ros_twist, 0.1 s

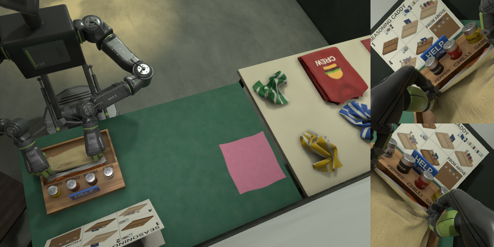R 567 -134 58, 18 2 -98, 97 14 18, 0, tips 18 47 121, 23 59 126, 6 54 124, -10 42 56, -22 42 51. L 575 53 62, 19 -2 -98, -97 14 -19, 0, tips 16 -49 122, 26 -48 125, 6 -48 123, -10 -43 56, -22 -42 51. Base. Camera 1033 140 1216, -36 27 -89, 39 91 11

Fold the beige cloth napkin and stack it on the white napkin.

right_twist: {linear: {x: 0.028, y: -0.005, z: -0.010}, angular: {x: 0.00, y: -0.07, z: 0.00}}
right_gripper: {position: 0.000}
right_thumb: {thumb_x: 0.000, thumb_y: 0.000, thumb_z: 0.000}
right_index: {index_x: 0.000, index_y: 0.000, index_z: 0.000}
right_middle: {middle_x: 0.000, middle_y: 0.000, middle_z: 0.000}
right_ring: {ring_x: 0.000, ring_y: 0.000, ring_z: 0.000}
right_little: {little_x: 0.000, little_y: 0.000, little_z: 0.000}
left_twist: {linear: {x: 0.033, y: 0.000, z: -0.014}, angular: {x: -0.01, y: -0.06, z: -0.04}}
left_gripper: {position: 0.000}
left_thumb: {thumb_x: 0.000, thumb_y: 0.000, thumb_z: 0.000}
left_index: {index_x: 0.000, index_y: 0.000, index_z: 0.000}
left_middle: {middle_x: 0.000, middle_y: 0.000, middle_z: 0.000}
left_ring: {ring_x: 0.000, ring_y: 0.000, ring_z: 0.000}
left_little: {little_x: 0.000, little_y: 0.000, little_z: 0.000}
cmd_vel: {linear: {x: 0.000, y: 0.000}, angular: {z: 0.00}}
